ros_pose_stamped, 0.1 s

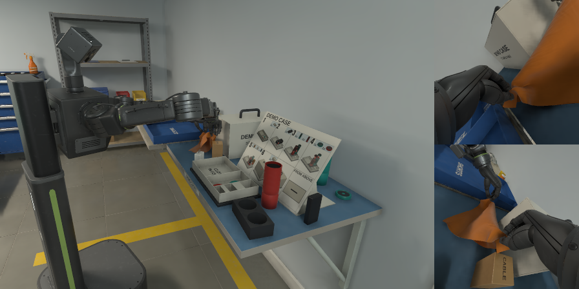R 610 -189 921, 15 11 -98, 81 56 18, 0, tips 14 37 104, 17 50 104, 4 44 106, -11 42 103, -23 43 92. L 713 0 860, 27 -26 -93, -68 63 -37, 0, tips 13 -36 105, 17 -47 105, 4 -45 107, -10 -40 103, -23 -41 92. Base. Camera -248 -1148 1357, 64 68 -36, 74 -67 3
right_pose: {position: {x: 0.6098, y: -0.1889, z: 0.9212}, orientation: {x: 0.460, y: 0.883, z: 0.082, w: 0.042}}
right_gripper: {position: 0.0000}
right_thumb: {thumb_x: 0.0140, thumb_y: 0.0366, thumb_z: 0.1036}
right_index: {index_x: 0.0173, index_y: 0.0504, index_z: 0.1042}
right_middle: {middle_x: 0.0037, middle_y: 0.0440, middle_z: 0.1059}
right_ring: {ring_x: -0.0110, ring_y: 0.0417, ring_z: 0.1026}
right_little: {little_x: -0.0229, little_y: 0.0432, little_z: 0.0920}
left_pose: {position: {x: 0.7132, y: 0.0005, z: 0.8599}, orientation: {x: -0.390, y: 0.901, z: -0.176, w: 0.072}}
left_gripper: {position: 0.0000}
left_thumb: {thumb_x: 0.0129, thumb_y: -0.0357, thumb_z: 0.1051}
left_index: {index_x: 0.0173, index_y: -0.0470, index_z: 0.1047}
left_middle: {middle_x: 0.0038, middle_y: -0.0447, middle_z: 0.1068}
left_ring: {ring_x: -0.0105, ring_y: -0.0397, ring_z: 0.1026}
left_little: {little_x: -0.0232, little_y: -0.0412, little_z: 0.0917}
base: {forward: 0.0000, left: 0.0000, turn_left: 0.000}

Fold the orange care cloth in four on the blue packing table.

right_pose: {position: {x: 0.6155, y: -0.1884, z: 0.9177}, orientation: {x: 0.454, y: 0.887, z: 0.079, w: 0.040}}
right_thumb: {thumb_x: 0.0154, thumb_y: 0.0550, thumb_z: 0.0949}
right_index: {index_x: 0.0169, index_y: 0.0426, index_z: 0.1015}
right_middle: {middle_x: 0.0040, middle_y: 0.0369, middle_z: 0.1023}
right_ring: {ring_x: -0.0110, ring_y: 0.0418, ring_z: 0.1026}
right_little: {little_x: -0.0229, little_y: 0.0428, little_z: 0.0921}
left_pose: {position: {x: 0.7244, y: -0.0114, z: 0.8451}, orientation: {x: -0.420, y: 0.890, z: -0.160, w: 0.075}}
left_thumb: {thumb_x: 0.0148, thumb_y: -0.0589, thumb_z: 0.0945}
left_index: {index_x: 0.0168, index_y: -0.0375, index_z: 0.1009}
left_middle: {middle_x: 0.0039, middle_y: -0.0358, middle_z: 0.1024}
left_ring: {ring_x: -0.0105, ring_y: -0.0398, ring_z: 0.1025}
left_little: {little_x: -0.0229, little_y: -0.0414, little_z: 0.0918}
